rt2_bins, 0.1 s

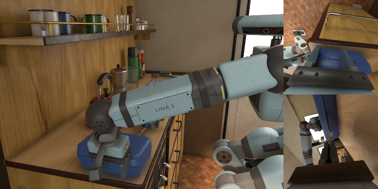R 568 429 860, 7 98 -16, -1 -16 -99, 3. L 594 699 846, -2 -24 -97, 100 -8 0, 56. Camera 381 1182 1212, 25 -92 -29, -96 -27 0

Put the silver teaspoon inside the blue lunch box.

0 128 128 129 128 128 128 254 128 128 128 128 128 128 104
